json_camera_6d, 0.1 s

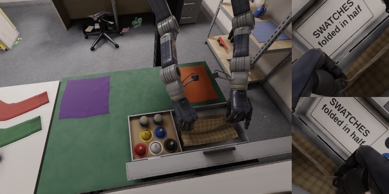R 183 125 606, 14 77 62, 37 54 -75, 0, tips 14 34 125, 18 48 124, 3 49 126, -12 47 122, -28 49 109. L 364 100 619, -1 79 61, 7 -61 79, 0, tips 14 -39 124, 18 -50 125, 3 -48 126, -12 -47 122, -28 -103 103. Base. Camera 638, -1 -54 -84
{"right": {"position": [0.183, 0.125, 0.606], "rotation": [0.917, -0.339, 0.209, 0.372, 0.543, -0.753], "gripper": 0.000, "thumb": [0.014, 0.034, 0.125], "index": [0.018, 0.048, 0.124], "middle": [0.003, 0.049, 0.126], "ring": [-0.012, 0.047, 0.122], "little": [-0.028, 0.049, 0.109]}, "left": {"position": [0.364, 0.100, 0.619], "rotation": [-0.997, -0.055, 0.048, 0.072, -0.612, 0.788], "gripper": 0.000, "thumb": [0.014, -0.039, 0.124], "index": [0.018, -0.050, 0.125], "middle": [0.003, -0.048, 0.126], "ring": [-0.012, -0.047, 0.122], "little": [-0.028, -0.103, 0.103]}, "base": [0.000, 0.000, 0.000]}

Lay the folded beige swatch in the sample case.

{"right": {"position": [0.182, 0.124, 0.611], "rotation": [0.914, -0.347, 0.212, 0.381, 0.547, -0.745], "gripper": 0.000, "thumb": [0.017, 0.061, 0.114], "index": [0.020, 0.035, 0.119], "middle": [0.005, 0.042, 0.122], "ring": [-0.012, 0.047, 0.122], "little": [-0.027, 0.049, 0.109]}, "left": {"position": [0.362, 0.098, 0.625], "rotation": [-0.997, -0.052, 0.054, 0.074, -0.621, 0.781], "gripper": 0.000, "thumb": [0.017, -0.062, 0.114], "index": [0.020, -0.035, 0.118], "middle": [0.005, -0.041, 0.121], "ring": [-0.012, -0.048, 0.122], "little": [-0.028, -0.103, 0.103]}, "base": [0.000, 0.000, 0.000]}
